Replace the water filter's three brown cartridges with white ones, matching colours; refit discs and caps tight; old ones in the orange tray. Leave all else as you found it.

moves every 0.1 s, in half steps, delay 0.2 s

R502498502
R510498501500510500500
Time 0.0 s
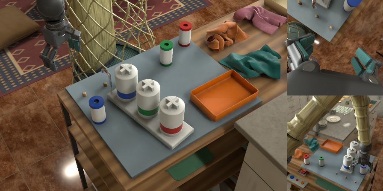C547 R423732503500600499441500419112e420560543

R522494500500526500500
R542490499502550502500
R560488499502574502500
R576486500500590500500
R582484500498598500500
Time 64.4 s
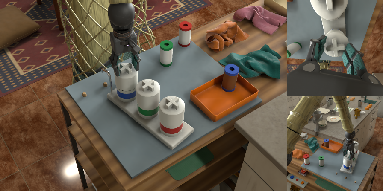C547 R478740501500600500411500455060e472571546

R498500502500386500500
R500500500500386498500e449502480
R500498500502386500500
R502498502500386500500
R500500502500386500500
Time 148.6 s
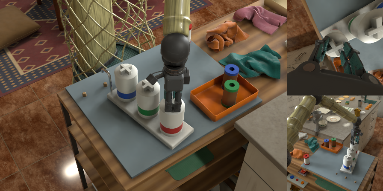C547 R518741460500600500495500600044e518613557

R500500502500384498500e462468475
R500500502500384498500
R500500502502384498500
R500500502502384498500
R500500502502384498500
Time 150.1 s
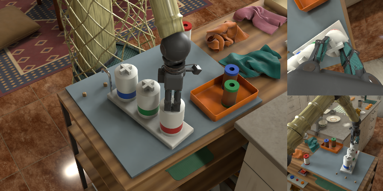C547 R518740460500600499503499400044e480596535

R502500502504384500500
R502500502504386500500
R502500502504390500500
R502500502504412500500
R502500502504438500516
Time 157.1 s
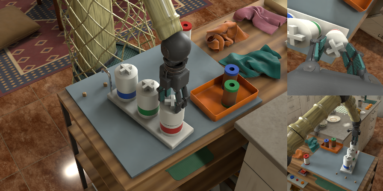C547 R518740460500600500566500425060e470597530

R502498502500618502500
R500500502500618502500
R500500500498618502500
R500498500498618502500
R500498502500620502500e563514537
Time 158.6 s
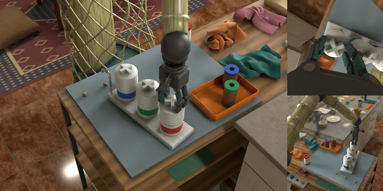C547 R518740460500600500428500569060e511606553

R500498502
hold
hold
hold
R498500500
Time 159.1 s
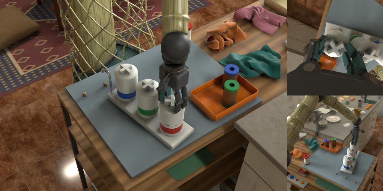C547 R518740460500600500432500573060e512606553

hold
hold
hold
R502498502500500500473
hold
hold
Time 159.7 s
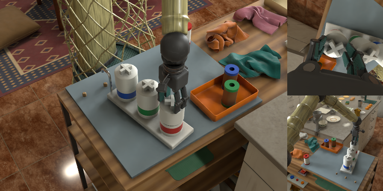C547 R518740459500600500432500573060e512606553

hold
R500498500500480500500
R500498502500438500500e483488489
R500498502500402500500
R500498502500386500500
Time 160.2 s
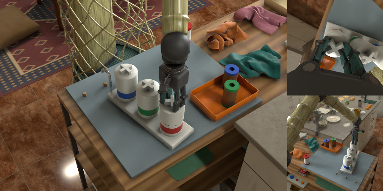C547 R518740460500600500418500557044e510605552

R500498502500382500500
R500498502502380500500
R500498502502380500500e448480470
R500498502502380500500
R500498502502380500500
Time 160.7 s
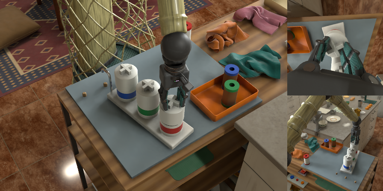C547 R518739459500600500411500453044e497598544

R500498502502380500500
R500498502502382500500e442494467
R500498502502382500500
R500498502504380500500
R500500502504380500500e438506467
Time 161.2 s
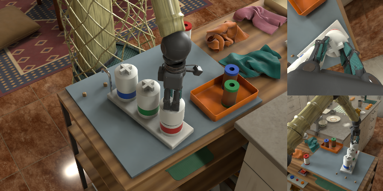C547 R518739460500600499492499400044e484596537

R500498502504382500500
R502498500504382500500
R502498500504382500500
R502498500504382500500
R502498500504394502500e452520476
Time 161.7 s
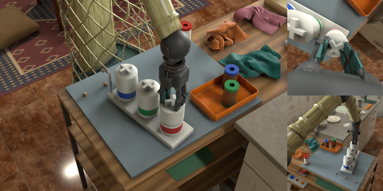C547 R518739460500600498586499450044e468596529

R502494500504420502500
R502492500502450502500
R502494502500478500500
hold
hold
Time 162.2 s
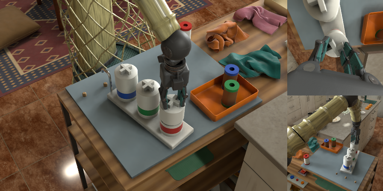C547 R518738459500600500598500522044e456600523

hold
R500480502
R500460502
R500442502
R500438502500502500500
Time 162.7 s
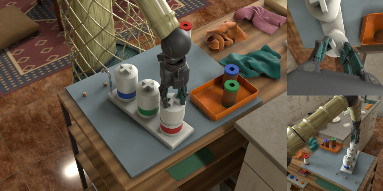C547 R518735459500600500598500522044e455599524

R494454498500514500500
R485476491500530500500
R466492477500556500500
R449500466500578502500
R437506461500592502500
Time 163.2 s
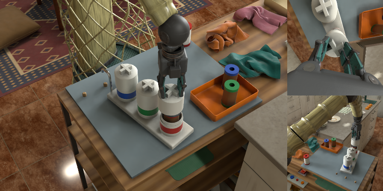C547 R516725458501600500600499506044e452591526

R435512459500600502500
R435520459500604502500e520512502
R439530461498604502500e526520498
R447544466498602502500e531530494
R456556472498604500500e537542491
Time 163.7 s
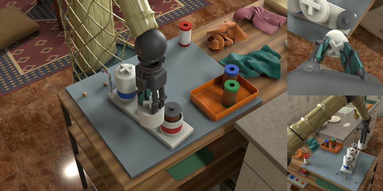C547 R497730446500600500558500419044e455593526

R468568479498604500500e545552491
R475576486498606502500
R485578491498604502500
R490576497500598502500
R494564500500578500500
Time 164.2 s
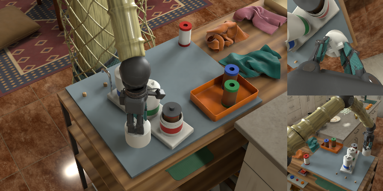C547 R489746440500600500474500404044e464604524

R498550502498552500500
R500534502498526500500
R500522502
R500510502
R500502502
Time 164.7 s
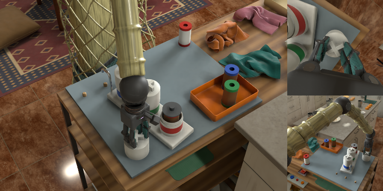C547 R488762439500600500429500430044e473619523

hold
R500502502500500500500
R500502502500500500516
hold
hold
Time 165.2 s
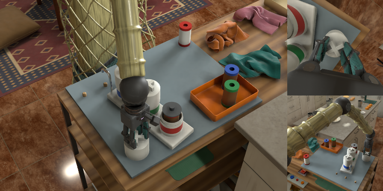C547 R488762439500600500429500430044e473619523

hold
R500494502
R502480502
R502466502
R508452507500500500497
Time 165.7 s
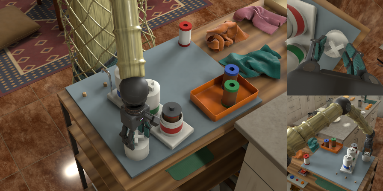C547 R488762440500600500429500430060e473619523

R515442513500500500495
R534436523
R553438536500500500497
R567442543e547450540
R574450548
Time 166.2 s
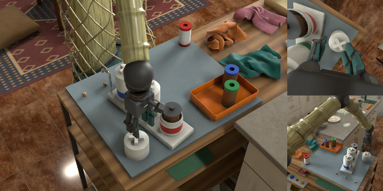C547 R493748443500600500429500430053e474608527

R576458550
R574462550
R561474543
R549484534
R530498520
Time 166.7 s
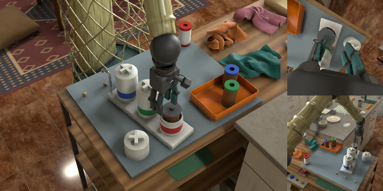C547 R512736456500600500429500430052e486596538

R515508509
R504512504
R502510500
hold
R500500502
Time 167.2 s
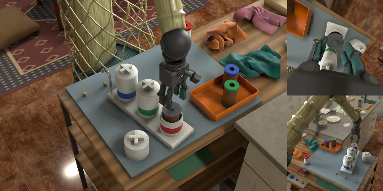C547 R518737459500600500429500430052e491595541

hold
hold
R500510500500500500488
R500522500500500500480
R500532502
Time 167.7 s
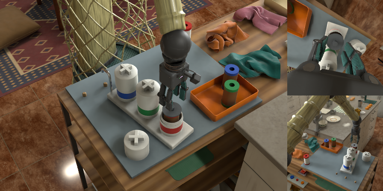C547 R518737459500600500429500430052e491595541

R500536502
R500530502
R500518502
R500508502
hold
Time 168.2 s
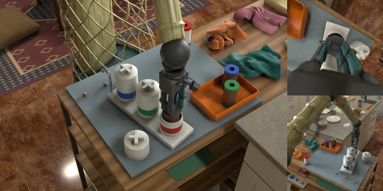C547 R518746459500600500429500430032e492601539

hold
R500498500500500500474
hold
hold
hold
hold
